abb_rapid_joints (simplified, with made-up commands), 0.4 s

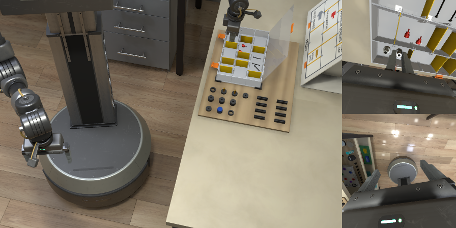R joints 25 -10 -26 86 7 -113 21, 519 -52 156, 0 0 -100, 0 -100 0, 110. L joints -1 84 -119 91 30 -7 -18, -63 630 41, 0 0 -100, 95 -30 0, 15. Torso joints 890. Base. Camera 1341 258 1554, -57 5 -82, 8 100 1
T_ROB_R: MoveAbsJ [25.2,-9.7,-25.5,86.5,6.7,-113.4,21.0], v10, fine, tool0;
T_ROB_R: g_MoveTo 110.0;
T_ROB_L: MoveAbsJ [-1.5,84.1,-118.7,91.3,30.3,-7.1,-18.2], v10, fine, tool0;
T_ROB_L: g_MoveTo 15.4;
Set_torso [889.6];
Set_base [0.0,0.0,0.0];

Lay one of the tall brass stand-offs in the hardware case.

T_ROB_L: MoveAbsJ [-1.5,87.1,-118.6,94.8,30.3,-7.2,-19.9], v50, fine, tool0;
Set_base [0.0,0.1,0.0];
